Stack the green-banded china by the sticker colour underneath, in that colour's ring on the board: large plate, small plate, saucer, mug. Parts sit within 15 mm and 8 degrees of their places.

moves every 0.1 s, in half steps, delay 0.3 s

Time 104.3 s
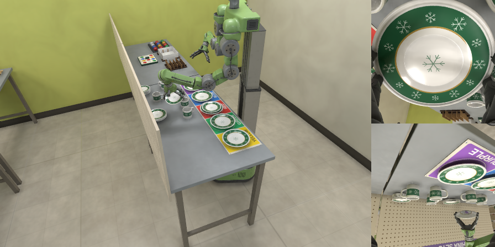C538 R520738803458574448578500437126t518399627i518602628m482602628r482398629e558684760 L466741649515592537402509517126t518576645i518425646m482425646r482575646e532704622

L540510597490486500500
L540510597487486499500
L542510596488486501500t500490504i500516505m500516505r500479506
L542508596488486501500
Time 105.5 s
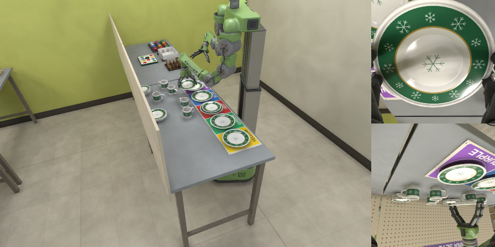C538 R520738803458574448578500437126t518399627i518602628m482602628r482398629e558684760 L492749711505599511402507482126t519576645i518425646m482425646r482575646e538708650

L534530579492486503500
L527546562494490502500
L517554537497494502500
L506552515
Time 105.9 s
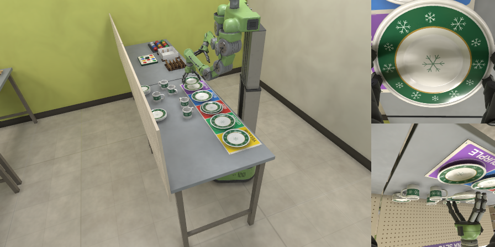C538 R520738803458574448578500437126t518399627i518602628m482602628r482398629e558684760 L499752729502600503404503472126t519576645i518425646m482425646r482575646e538704662

L501544502
L500530497t499493502i500512504m500512504r500484505
L501514494t500498501i500504502m500504502r500495502
Lt500501500i500499500m500499500r500501500
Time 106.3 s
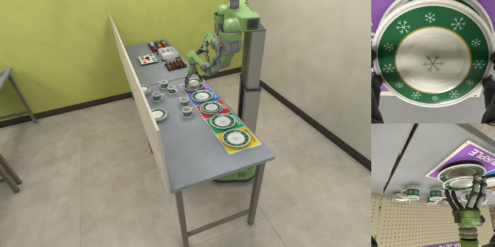C538 R520738803458574448578500437126t518399627i518602628m482602628r482398629e558684760 L503764739500600499406500467126t519576645i518425646m482425646r482575646e538700670

L500498497t500501500i500499500m500499499r500501499
Lt500502500i500499500m500499499r500502499
Lt500505497i500495497m500495497r500505497
Lt500506496i500494496m500493496r500506496
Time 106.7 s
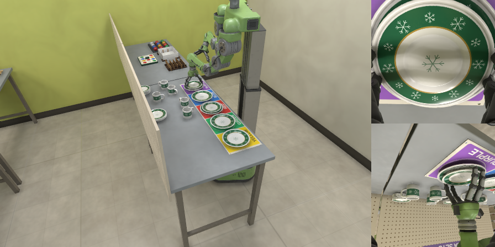C538 R520738803458574448578500437126t518399627i518602628m482602628r482398629e558684760 L503767739500600500406500467126t519577645i518423645m482423645r482576645e538701670

Lt500503497i500496497m500496497r500504497
Lt500501499m500499499r500502499
hold
hold
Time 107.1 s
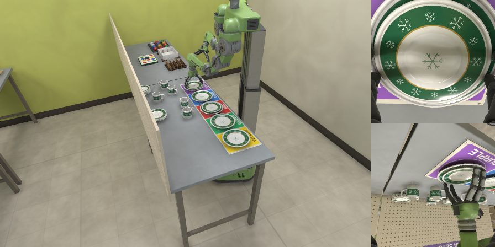C538 R520738803458574448578500437126t518399627i518602628m482602628r482398629e558684760 L503767739500600500406500467126t519582642i518419643m482418642r482581642e538701670

hold
hold
hold
L503498498
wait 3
L502474499
L499446496
L494426485500502500500
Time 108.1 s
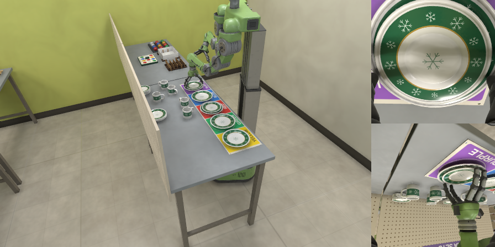C538 R520738803458574448578500437126t518399627i518602628m482602628r482398629e558684760 L503767739500600500406500467126t519582641i518418642m482418642r482582642e538701670

L483420470500506500500t500502498i500497498m500497498r500503498
L466438446500512500500t500503498m500496498
L451462422498516501500r500503498
L442482409497520500500
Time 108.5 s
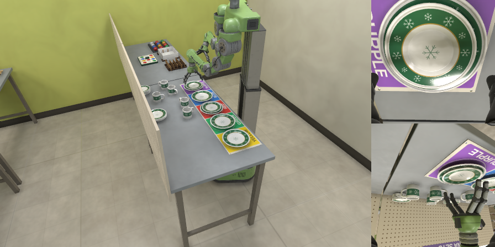C538 R520738803458574448578500437126t518399627i518602628m482602628r482398629e558684760 L501753736500600501405500469126t519583641i518417641m482418641r482583642e538701668

L440492405499520498500
L440498405500520500500
L440500405498520501500
L441498407498520501500
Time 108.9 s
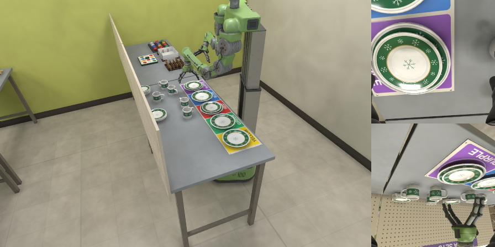C538 R520738803458574448578500437126t518399627i518602628m482602628r482398629e558684760 L491748721500600501402501481126t519585640i518415640m482415640r482585640e535703661

L442498406498520501500
L441498404498522501500
L441500407498522501500
L441500407498520501500
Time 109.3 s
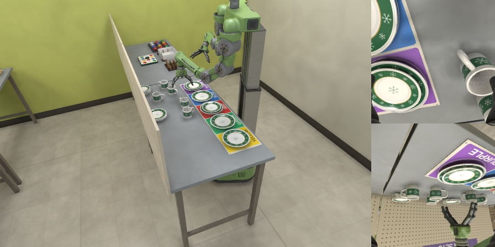C538 R520738803458574448578500437126t518399627i518602628m482602628r482398629e558684760 L478748701500600501400500495126t519585639i518415640m482415640r482586640e532705650

L441498407498520501500
L441496407498520501500
L444498408498520501500
L442498406498520501500
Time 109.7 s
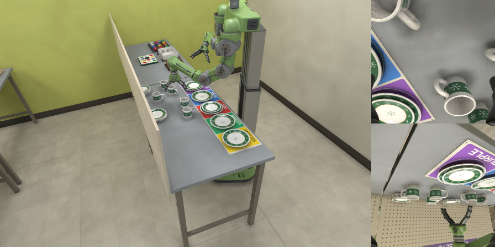C538 R520738803458574448578500437126t518399627i518602628m482602628r482398629e558684760 L463748679500600501401500513126t519585639i518415640m482415640r482586640e527704640

L441498407498520501500
L441498407498520501500
L442496409500520503500
L441496407500520503500
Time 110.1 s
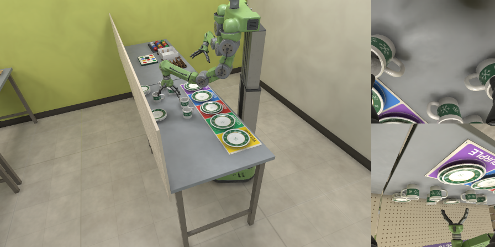C538 R520738803458574448578500437126t518399627i518602628m482602628r482398629e558684760 L451748661501600501404500527126t519585639i518415640m482415640r482586640e522702636

L442500409500520500500
L445512414500520500500
L452528423500516503500
L471546449500510503500
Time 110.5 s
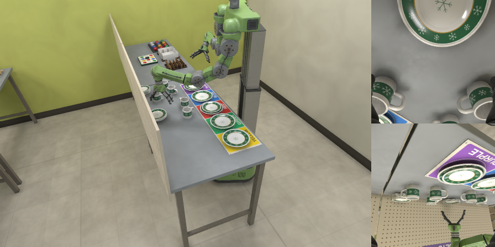C538 R520738803458574448578500437126t518399627i518602628m482602628r482398629e558684760 L438748642500600500409500541126t519585639i518415640m482415640r482586640e514698629

L489556478
L500538497
L504514502
hold
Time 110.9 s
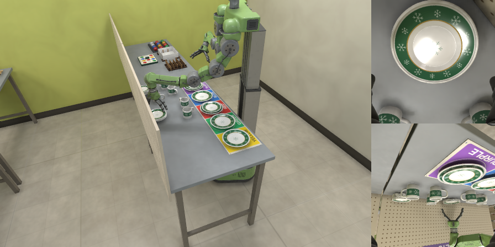C538 R520738803458574448578500437126t518399627i518602628m482602628r482398629e558684760 L428757628501600501414500550126t519585639i518415640m482415640r482586640e505695623

hold
L502520499498510501500
L499542498498520501500
L500544500501518502500
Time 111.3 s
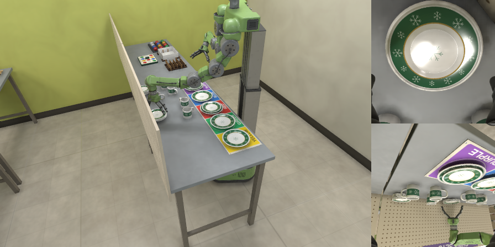C538 R520738803458574448578500437126t518399627i518602628m482602628r482398629e558684760 L429759629500600500414500550126t519585639i518415640m482415640r482586640e506696623

L500532500501512502500
L503516498
hold
L503498498
